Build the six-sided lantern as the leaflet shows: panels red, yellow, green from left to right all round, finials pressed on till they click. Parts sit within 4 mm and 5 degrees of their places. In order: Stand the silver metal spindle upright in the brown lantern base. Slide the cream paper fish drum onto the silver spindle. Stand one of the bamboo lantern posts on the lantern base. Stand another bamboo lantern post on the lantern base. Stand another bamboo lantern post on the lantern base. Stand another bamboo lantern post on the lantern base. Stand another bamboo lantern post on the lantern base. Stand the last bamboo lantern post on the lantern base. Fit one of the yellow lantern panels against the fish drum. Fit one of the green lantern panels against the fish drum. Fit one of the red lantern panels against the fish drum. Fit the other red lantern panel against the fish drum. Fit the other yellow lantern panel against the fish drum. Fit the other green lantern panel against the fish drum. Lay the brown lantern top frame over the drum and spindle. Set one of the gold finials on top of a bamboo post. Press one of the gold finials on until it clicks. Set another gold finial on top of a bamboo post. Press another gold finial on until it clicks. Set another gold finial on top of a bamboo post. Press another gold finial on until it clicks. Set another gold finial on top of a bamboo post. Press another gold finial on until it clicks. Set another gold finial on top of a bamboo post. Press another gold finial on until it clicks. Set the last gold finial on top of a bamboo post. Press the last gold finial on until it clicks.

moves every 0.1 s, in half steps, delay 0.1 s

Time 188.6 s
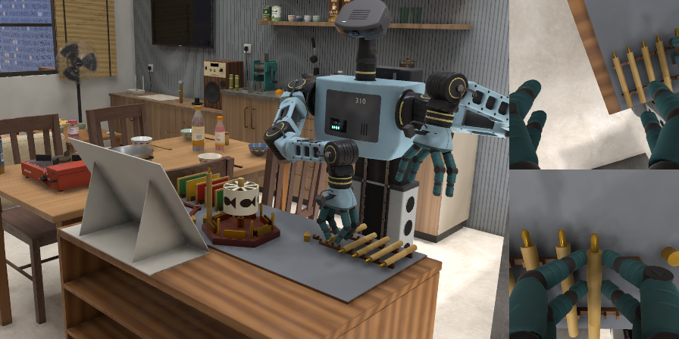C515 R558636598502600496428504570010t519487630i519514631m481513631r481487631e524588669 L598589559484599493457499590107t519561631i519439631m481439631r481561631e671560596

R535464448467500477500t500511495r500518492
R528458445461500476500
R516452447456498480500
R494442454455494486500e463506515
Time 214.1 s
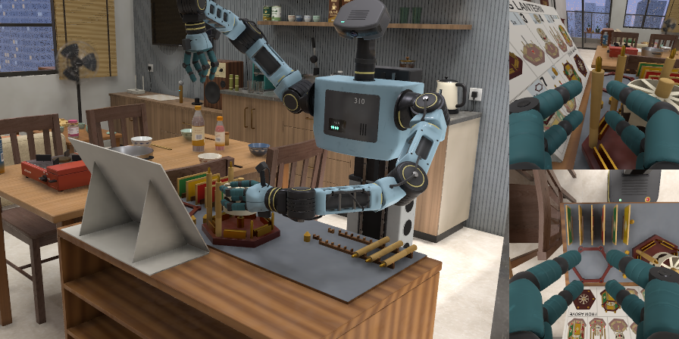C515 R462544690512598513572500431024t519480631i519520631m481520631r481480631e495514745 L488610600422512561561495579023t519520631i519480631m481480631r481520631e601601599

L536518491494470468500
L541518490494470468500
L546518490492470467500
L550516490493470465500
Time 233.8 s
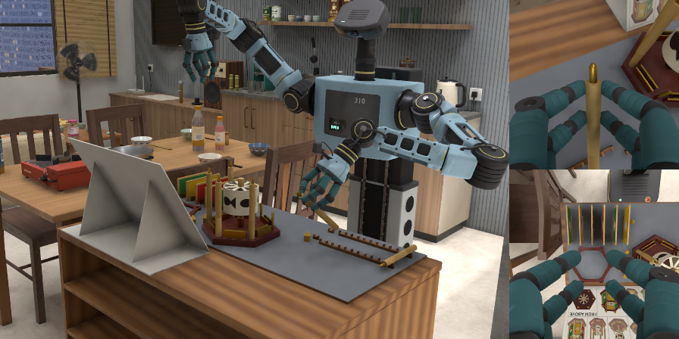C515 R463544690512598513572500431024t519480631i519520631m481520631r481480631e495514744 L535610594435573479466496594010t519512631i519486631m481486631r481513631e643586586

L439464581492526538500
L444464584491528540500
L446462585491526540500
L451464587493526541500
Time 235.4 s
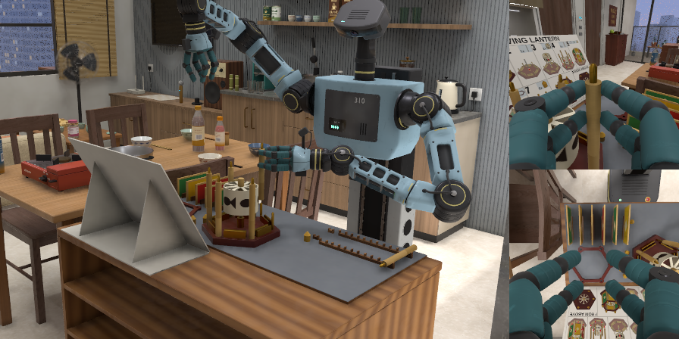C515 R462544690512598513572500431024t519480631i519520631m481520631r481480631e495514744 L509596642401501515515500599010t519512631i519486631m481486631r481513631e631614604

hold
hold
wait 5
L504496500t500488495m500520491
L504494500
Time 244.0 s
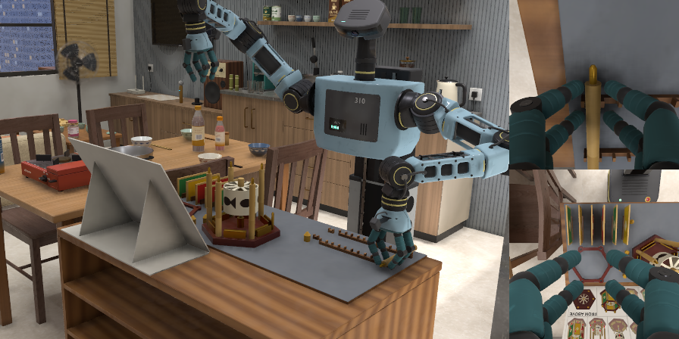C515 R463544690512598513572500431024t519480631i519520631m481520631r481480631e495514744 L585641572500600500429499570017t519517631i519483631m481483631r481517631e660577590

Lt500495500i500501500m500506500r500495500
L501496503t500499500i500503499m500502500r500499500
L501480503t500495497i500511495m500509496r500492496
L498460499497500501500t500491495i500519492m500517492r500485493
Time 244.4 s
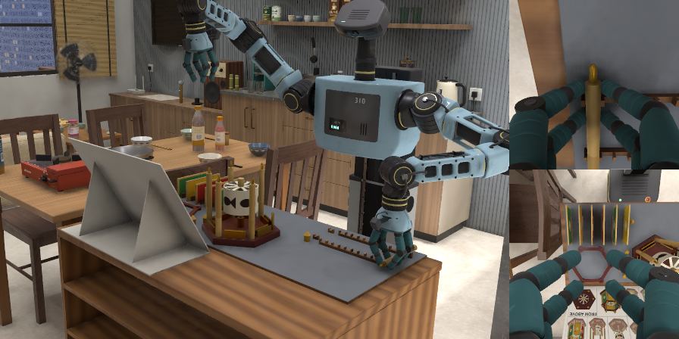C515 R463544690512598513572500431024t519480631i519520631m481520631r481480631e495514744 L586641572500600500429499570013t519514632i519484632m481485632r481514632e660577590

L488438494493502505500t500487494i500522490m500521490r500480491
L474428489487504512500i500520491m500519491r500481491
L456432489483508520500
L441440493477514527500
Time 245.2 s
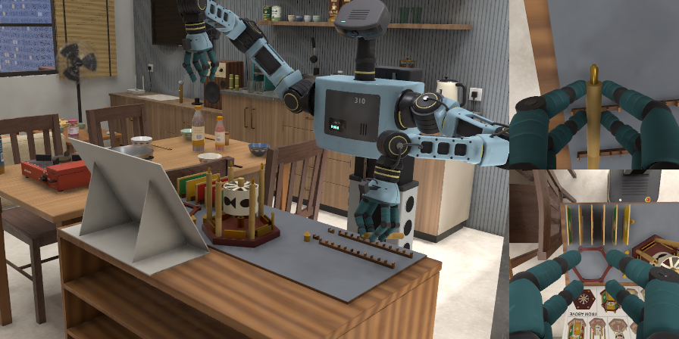C515 R463544690512598513572500431024t519480631i519520631m481520631r481480631e495514744 L572623570479597485436499577010t519513630i519487631m481487631r481513631e659575589

L420460529477522537500
L419462535478522538500
L418462542480522539500
L420462547480522539500e487512495
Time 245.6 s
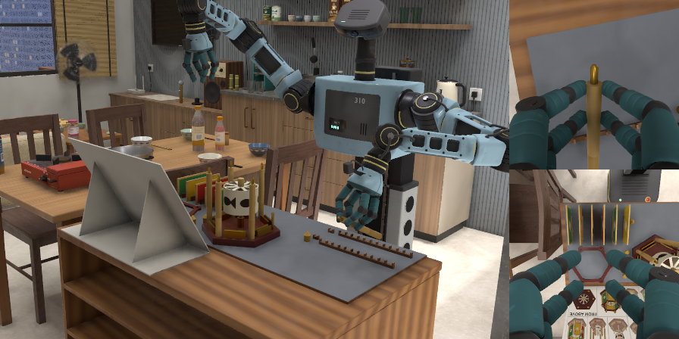C515 R463544690512598513572500431024t519480631i519520631m481520631r481480631e495514744 L558617573458587476446498584010t519513630i519487631m481487631r481513631e658576589

L424462553482522540500
L425462560485524539500
L426462566486524540500
L429462569486524540500
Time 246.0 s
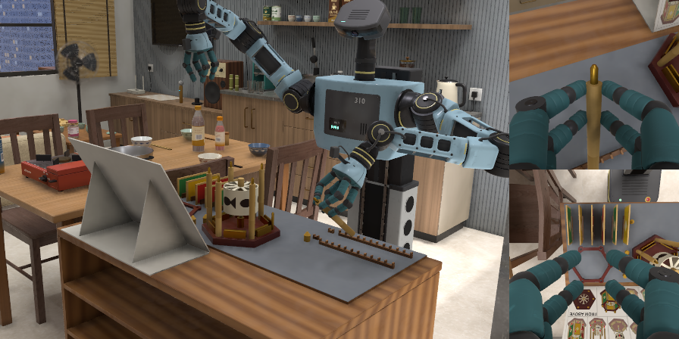C515 R463544690512598513572500431024t519480631i519520631m481520631r481480631e495514744 L544610582437573474458497591010t519513630i519487631m481487631r481513631e655579588

L434462572486524540500
L438460574485524542500
L443462577485524542500
L448464577487522543500e476542508
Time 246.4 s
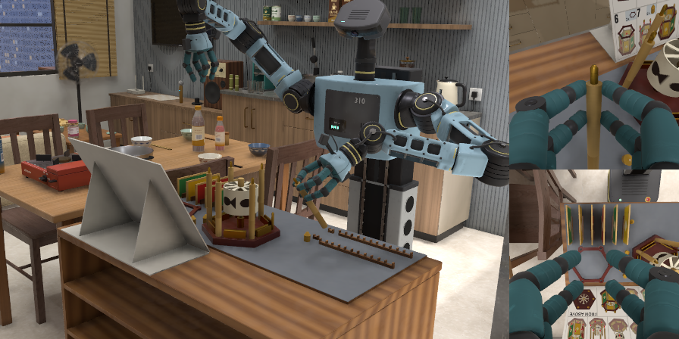C515 R463544690512598513572500431024t519480631i519520631m481520631r481480631e495514744 L532603593419554478472496596010t519513630i519487631m481487631r481513631e650584588

L452468577490522542500
L457472577490520542500
L463476578492520543500
L471482575492518543500
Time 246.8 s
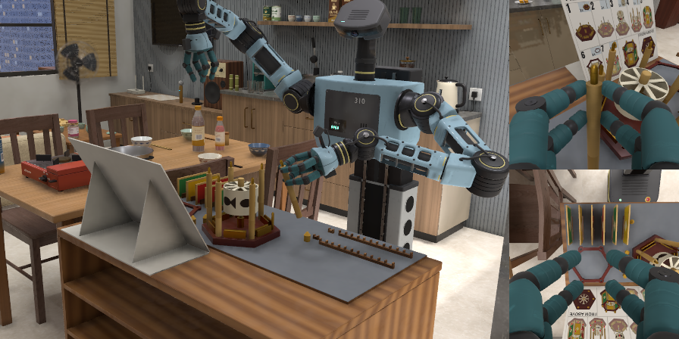C515 R463544690512598513572500431024t519480631i519520631m481520631r481480631e495514744 L523597606406532486485498599010t519513630i519487631m481487631r481513631e646592590

L479488568494518542500
L484494559494514538500
L492506543497510528500
L497516528497506519500
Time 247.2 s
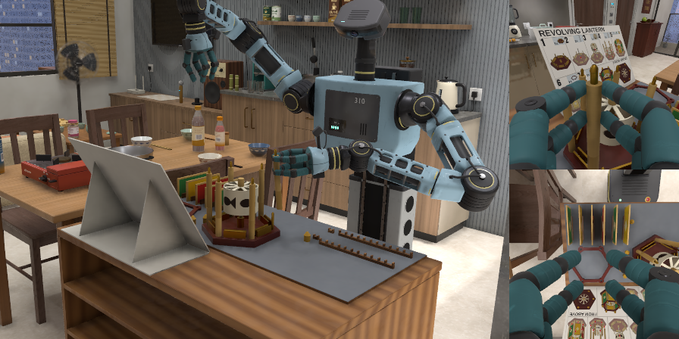C515 R463544690512598513572500431024t519480631i519520631m481520631r481480631e495514744 L518594618400508495495499600010t519513630i519487631m481487631r481513631e644604597

L500518513500504509500
L502510505500502504500
hold
hold
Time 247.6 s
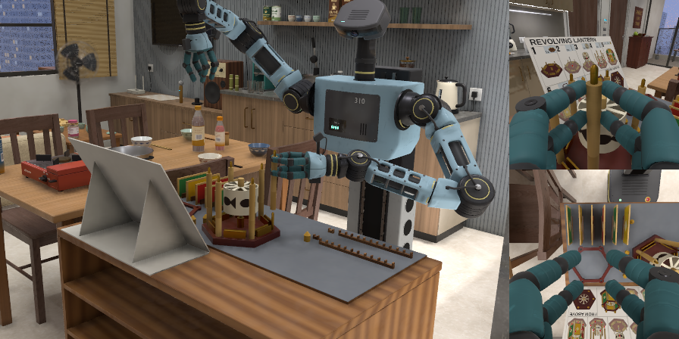C515 R463544690512598513572500431024t519480631i519520631m481520631r481480631e495514744 L517596622400500498498500600010t519513630i519487631m481487631r481513631e645610602

hold
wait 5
L503498499
L501496498501500498500e497488487
hold
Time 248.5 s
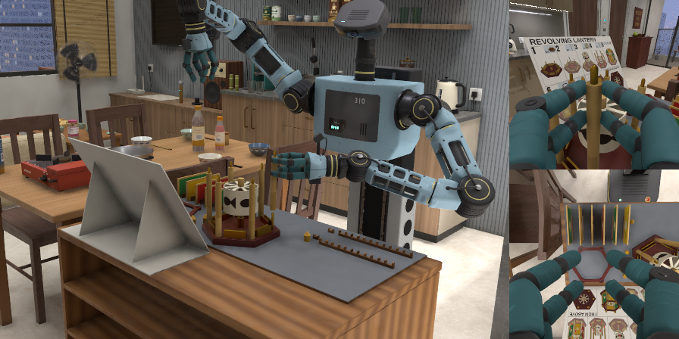C515 R463544690512598513572500431024t519480631i519520631m481520631r481480631e495514744 L517596621400500498498500600010t519513630i519487631m481487631r481513631e645610602

L501498498
L503506499
L502516501
L502524501
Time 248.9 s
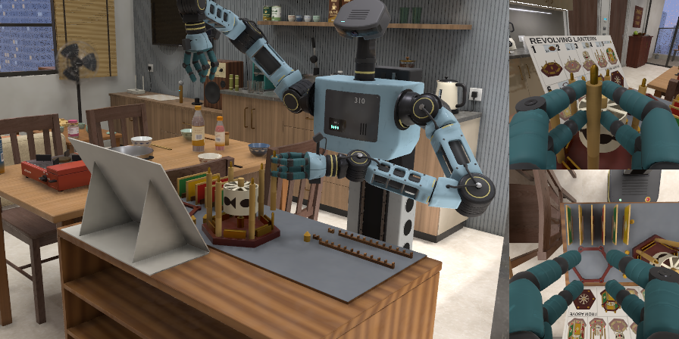C515 R462544690512598513572500431024t519480631i519520631m481520631r481480631e495514744 L517596621400501498498499600010t519513630i519487631m481487631r481513631e645608601

L502530501
L503542499
L502554501
L502556501
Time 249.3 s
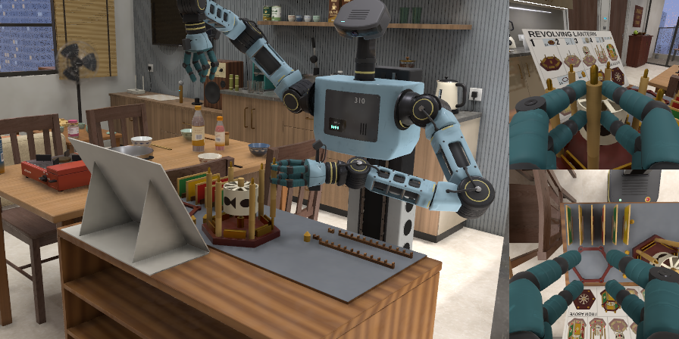C515 R463544690512598513572500431024t519480631i519520631m481520631r481480631e495514744 L517602621400501498498499600010t519513630i519487631m481487631r481513631e646611604

L504550502
L504532502
hold
Lt500489495m500520490
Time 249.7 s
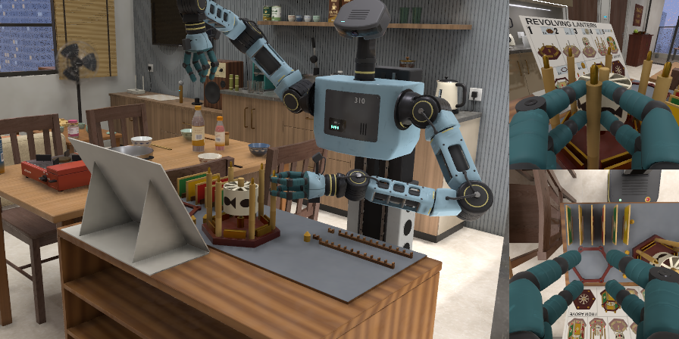C515 R463544690512598513572500431024t519480631i519520631m481520631r481480631e495514744 L517610621400501498498499600010t519513630i519487631m481487631r481513631e647615609

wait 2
L502500501t500494498i500510496m500510496r500490496
L502502501t500500501i500499500m500499500r500499500
Lt500502500i500498500m500498500r500502500
Lt500504500i500496500m500496500r500504500
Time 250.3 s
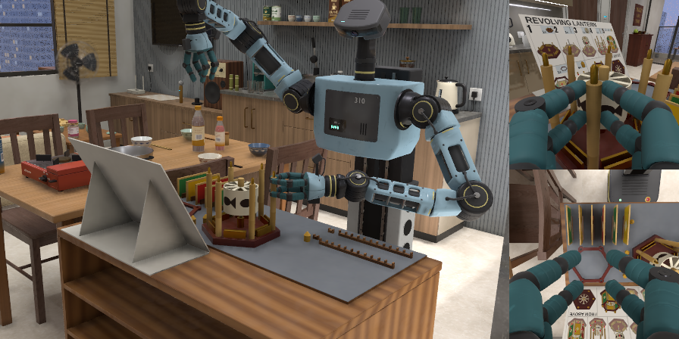C515 R463544690512598513572500431024t519480631i519520631m481520631r481480631e495514744 L517610621400501498498499600013t519514631i519485631m481485631r481514631e648616610

Lt500504500i500496500m500496500r500505500
L504498500t500503500
L520492501t500502500i500497500m500497500
L538486501498502499500t500502500
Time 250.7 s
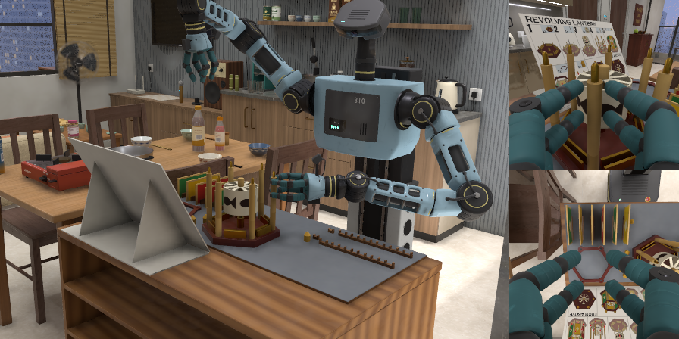C515 R462544690512598513572500431024t519480631i519520631m481520631r481480631e495514744 L517611621400501498498499600021t519518631i519481631m481481631r481518631e648616610

L545480500498504495500r500501500
L541478503497508487500
L521478502497514479500
L505484498495518470500
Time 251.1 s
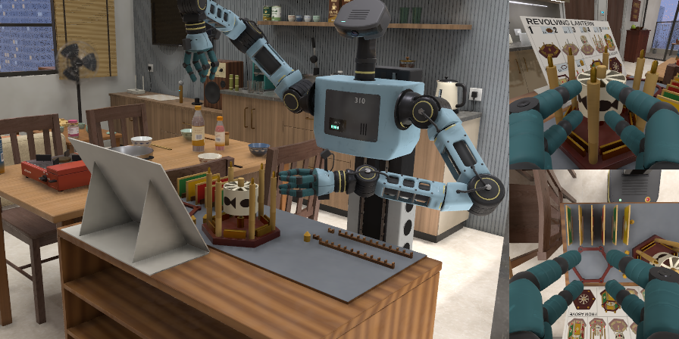C515 R463544690512598513572500431024t519480631i519520631m481520631r481480631e495514744 L524608621400505501501500600024t519520631i519480631m481480631r481519631e653610606

L496486494494520463500
L499486488494520459500
L505484482496518455500
L512484477498514454500e473374446
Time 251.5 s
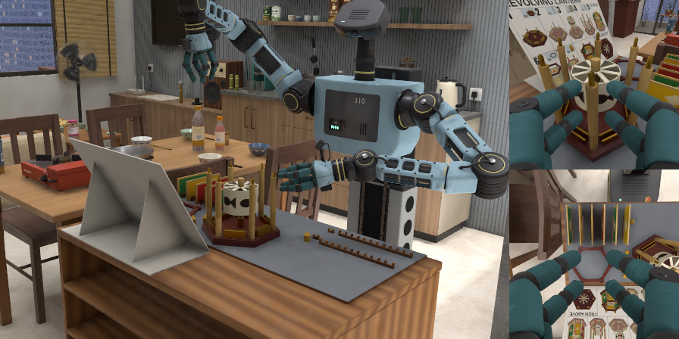C515 R462544690512598513572500431024t519480631i519520631m481520631r481480631e495514744 L523606621404526512513502599024t519520631i519480631m481480631r481520631e649593591

L517484471499506453500
L522484466502500452500
L525484463504492453500
L530486464505486455500
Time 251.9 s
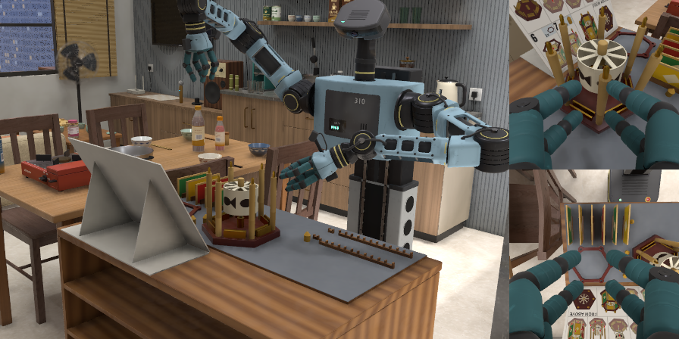C515 R463544690512598513572500431024t519480631i519520631m481520631r481480631e495514744 L526604615415550514515498599024t519520631i519480631m481480631r481520631e646574584

L535488462504480457500
L538488461503476459500
L541486463505474460500
L545484464504472462500
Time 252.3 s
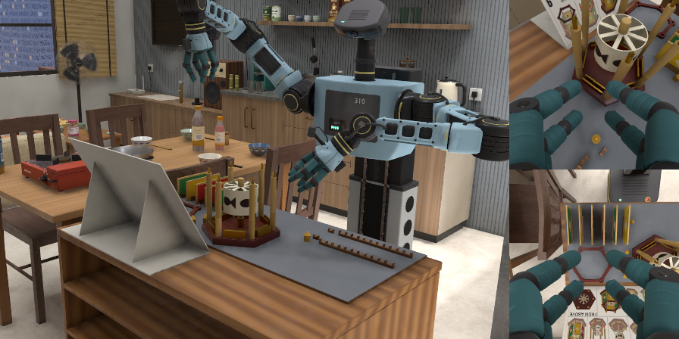C515 R463544690512598513572500431024t519480631i519520631m481520631r481480631e495514744 L532602608428569507503493600024t519520631i519480631m481480631r481520631e645568583

L548480466504472462500
L552478468505472460500
L553476471505472460500e486466497
L556472474505472460500
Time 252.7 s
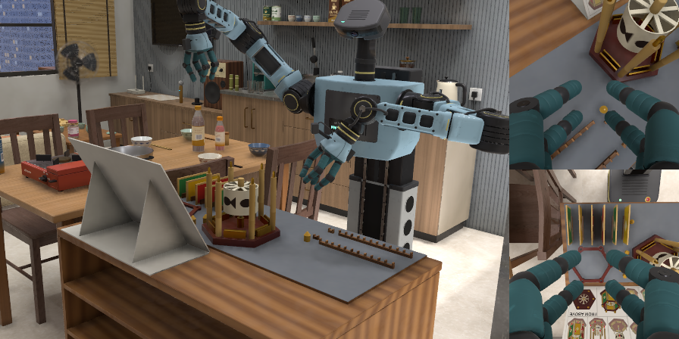C515 R463544690512598513572500431024t519480631i519520631m481520631r481480631e495514744 L541600602445583499485492599024t519520631i519480631m481480631r481520631e644564582

L559468476502472461500
L562464480502472461500
L563462482504474462500
L561462486503474463500
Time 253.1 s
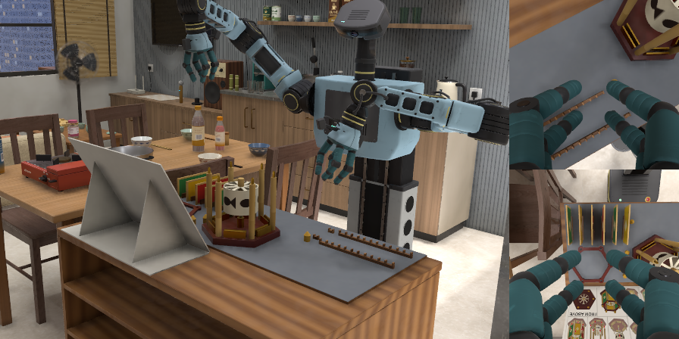C515 R463544690512598513572500431024t519480631i519520631m481520631r481480631e495514744 L551595598465594494468495595024t519520631i519480631m481480631r481520631e643558582

L550468490503478468500
L537474494501484476500
L521484497501490485500
hold
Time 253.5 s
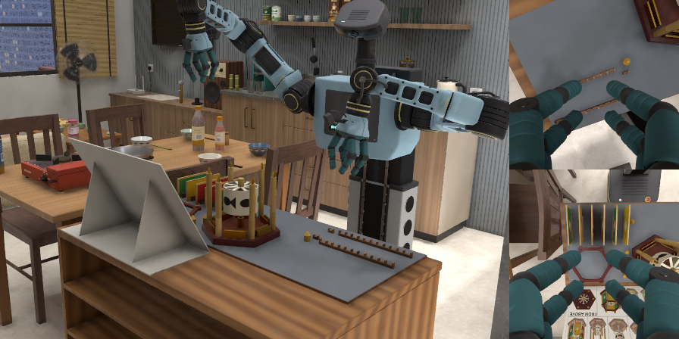C515 R463544690512598513572500431024t519480631i519520631m481520631r481480631e495514744 L559589596482598492457499590024t519520631i519480631m481480631r481520631e641555582

hold
hold
L502498501
R502492501e499494497 L502492501e500492500
R502482501e499484497 L502482501e500482500
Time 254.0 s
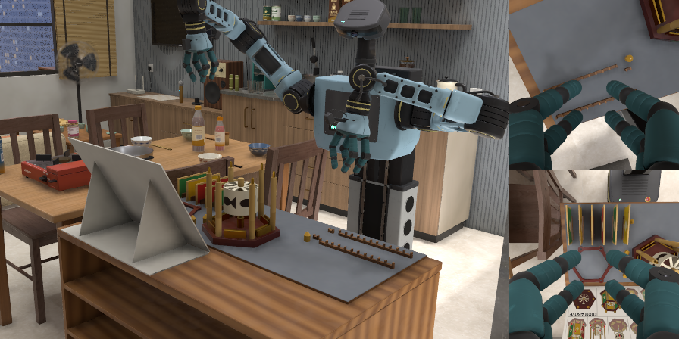C515 R463544690512598513572500431024t519480631i519520631m481520631r481480631e495514744 L560589596485599492456500590024t519520631i519480631m481480631r481520631e640554582

R502468501e499470497 L502468501e500470500
R504456502e499458497 L502456501e500458500
R504444502e500448496 L502444501e498450499
R504436502e501444494 L502436501e497444501
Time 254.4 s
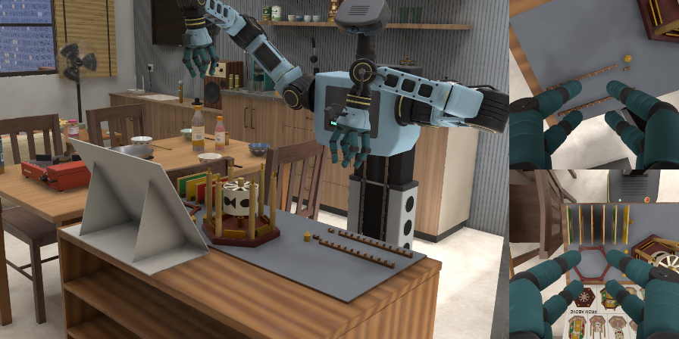C515 R463539690512598513572500431024t519480631i519520631m481520631r481480631e495510744 L560584596485598492456500590024t519520631i519480631m481480631r481520631e640550582

R502438501e501444494 L503438504e498444499
R502442501e500446496 L501442503e498446499
R501446503e499446497 L501446503e498448499
R503446504e499446497 L502446501e500448500
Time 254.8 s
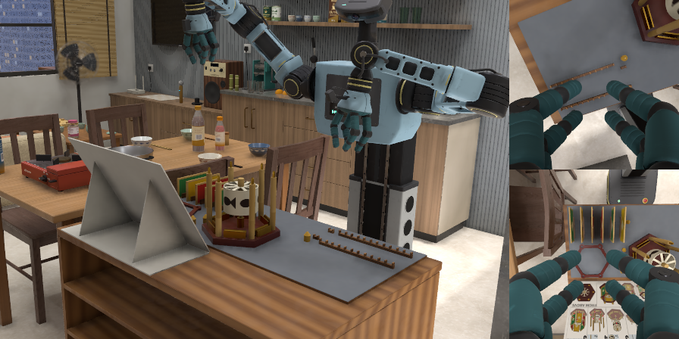C515 R463529690512598513572500431024t519480631i519520631m481520631r481480631e495501744 L560574596485598492456500590024t519520631i519480631m481480631r481520631e640540582

R503444504e499446497 L502446501e500448500
R504444502e499446497 L504444502e500446500
R504444502e499446497 L502444501e500446500
R502446501e499446497 L502444501e500446500
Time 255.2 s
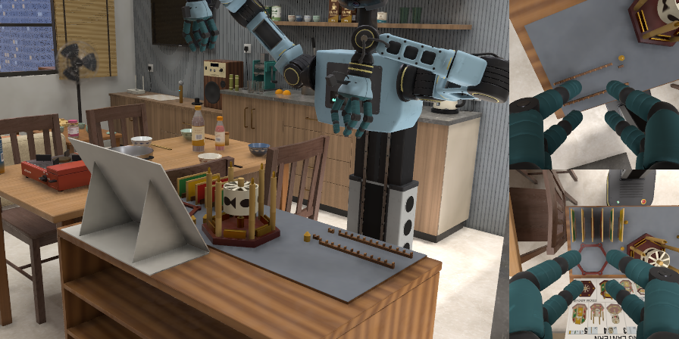C515 R463520690512598513572500431024t519480631i519520631m481520631r481480631e496491744 L560565596485598492456500590024t519520631i519480631m481480631r481520631e640531582

R502446501e499446497 L502446501e500446500
R502446501e499446497 L502446501e500446500
R504446502e499446497 L502446501e500448500
R504446502e499446497 L503446504e498448499
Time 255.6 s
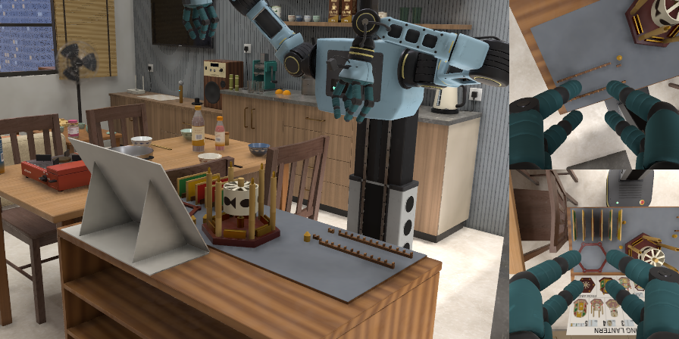C515 R463510690512598513572500431024t519480631i519520631m481520631r481480631e495482744 L560556596485599492456500590024t519520631i519480631m481480631r481520631e640522582

R503446504e499446497 L503446504e500448500
R501448503e499448497 L503450504e500448500
R501456503e497450501 L502456501e500452500
R502468501e497460501 L502468501e502462501
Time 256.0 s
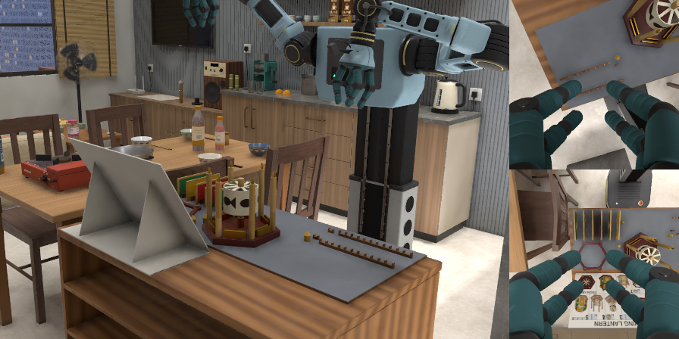C515 R463501690512598513572500431024t519480631i519520631m481520631r481480631e496473744 L560547596485598492456500590024t519520631i519480631m481480631r481520631e640513582

hold
hold
hold
hold
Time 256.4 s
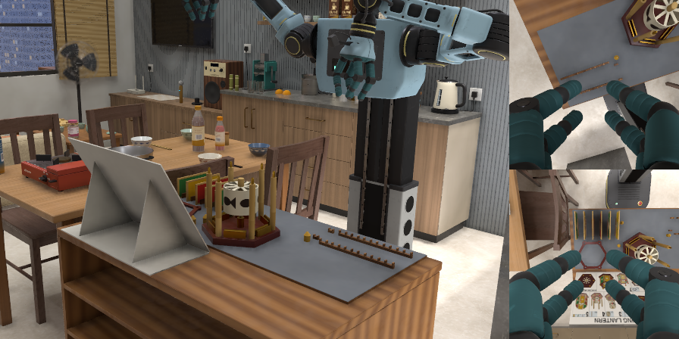C515 R462498690512598513572500431024t519480631i519520631m481520631r481480631e495468744 L560543596485598492456500590024t519520631i519480631m481480631r481520631e640508582

R503500499
R501510494503500499500
R497532479505500498500
R493562461510500498500e472520463 L502498501
R490594441513500497500e458534450
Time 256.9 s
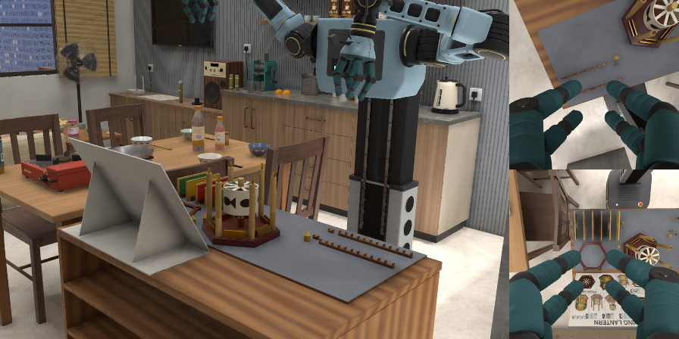C515 R462501688513598515572501431024t519480631i519520631m481520631r481480631e495468743 L560543597485598492456500590024t519520631i519480631m481480631r481520631e640508582

R491626428515500497500e448550440
R499654423515498497500e445564432
R510678422514498494500e444580429
R525694428512498490500e446594430
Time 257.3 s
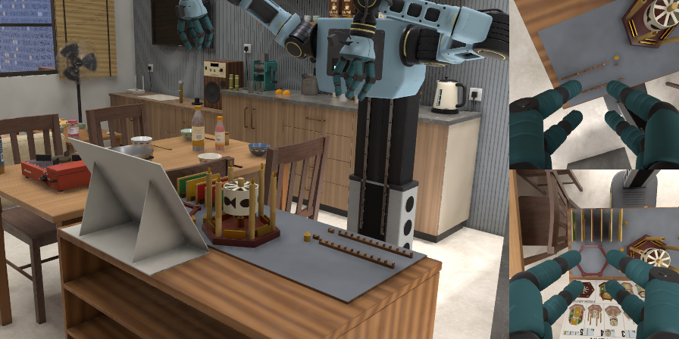C515 R460523676515596524573506432024t519480631i519520631m481520631r481480631e487475733 L560543596485599492456500590024t519520631i519480631m481480631r481520631e640508582

R542702436510498489500e450606434
R554700447506500488500e456614444
R565690461505502487500e466614456
R568670472503504486500e475612465
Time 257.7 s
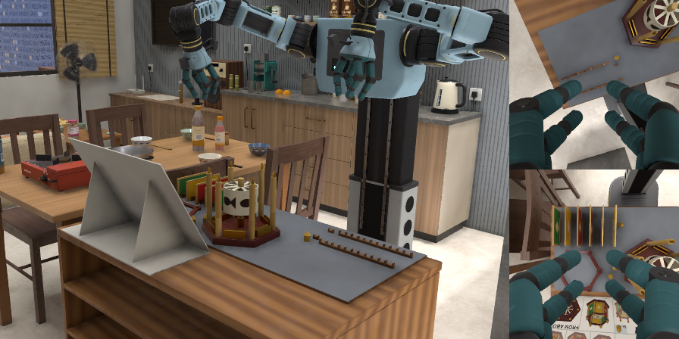C515 R467556665521593531574506433024t519480631i519520631m481520631r481480631e478492722 L560543596485598492456500590024t519520631i519480631m481480631r481520631e640508582

R567646483500504487500e484598478
R559614490499504488500e491578482
R547580497498504490500e495560493
R530546499e497538496
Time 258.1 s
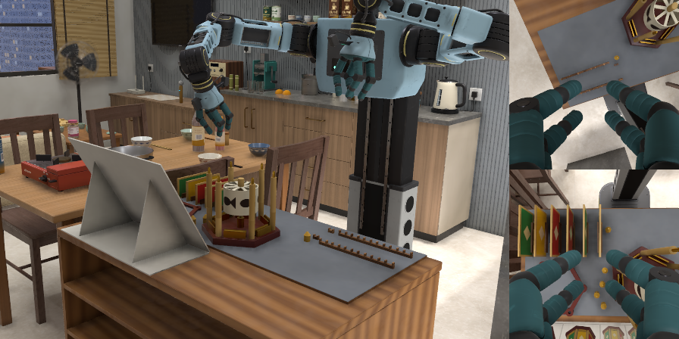C515 R477580661528590533573502431024t519480631i519520631m481520631r481480631e475509717 L560543596485598492456500590024t519520631i519480631m481480631r481520631e641508582

Re499518497
hold
hold
hold
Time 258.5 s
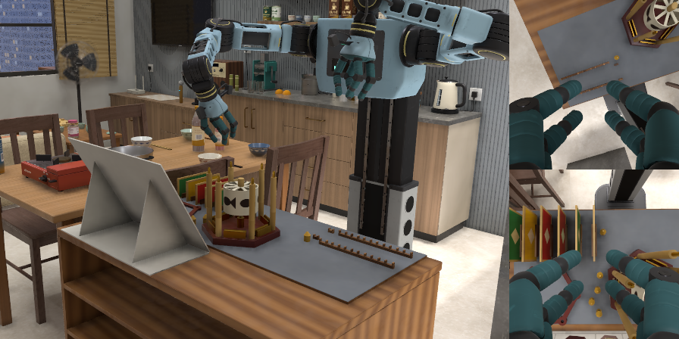C515 R480584661530590532572500431024t519480631i519520631m481520631r481480631e475513717 L560543596485599492456500590024t519520631i519480631m481480631r481520631e640508582

R495504511503494504500t500499500i500499500m500499500
R485514521505488507500t500503499i500494498m500494498r500505498
R472530533509480513500t500499500i500499500m500499500r500501500
R464548540512474517500t500502500i500495499m500495499r500505499
R467578535510476516500t500505499i500492498m500492498r500508498
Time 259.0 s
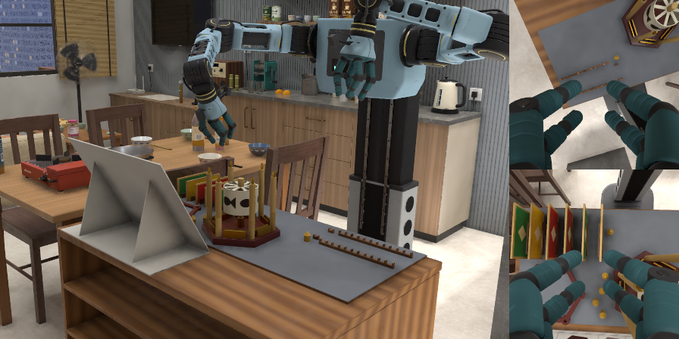C515 R477586664525590536576504435020t519481630i519517630m481517630r481483630e475513717 L560543596485598492456500590024t519520631i519480631m481480631r481520631e640508582

R478604522t500507498i500490496m500490496r500510496e506538474
R497622505501496503500t500499501i500505501m500504501r500496501
R514628489496508496500i500508502
R530626477491516491500
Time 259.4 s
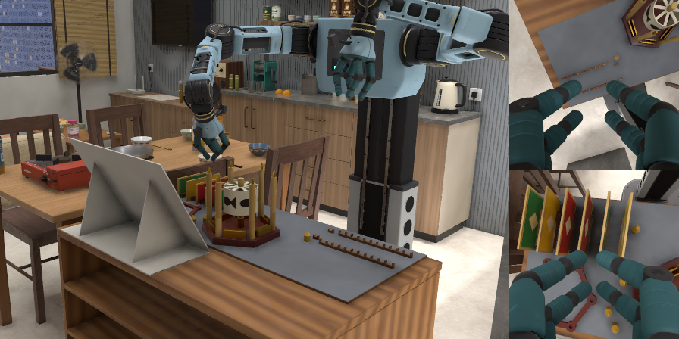C515 R473602668516589542581512443009t519485629i519511628m481511628r481489628e475519713 L560543596485598492456500590024t519520631i519480631m481480631r481520631e640508582

R537618472488522487500
R534594472488522487500
R528568476489518490500
R517538484m500501500
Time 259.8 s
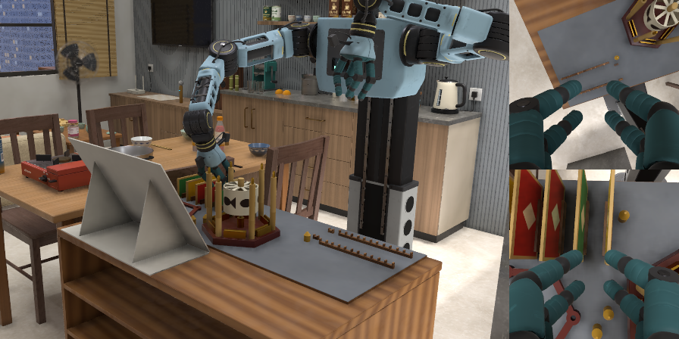C515 R478622664527589536576504435021t519481631i519519631m481518631r481482631e479532707 L560543596485598492456500590024t519520631i519480631m481480631r481520631e641508582

R510518494
hold
hold
hold
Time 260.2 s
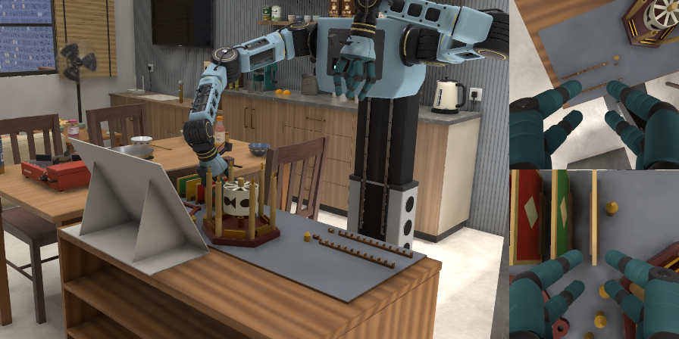C515 R480627661530590532573500431021t519481631i519519631m481519631r481481631e480536706 L560543596485598492456500590024t519520631i519480631m481480631r481520631e641508582

R502510501498502499500
R502520501e508510488
R502530501e513514484
R501530503
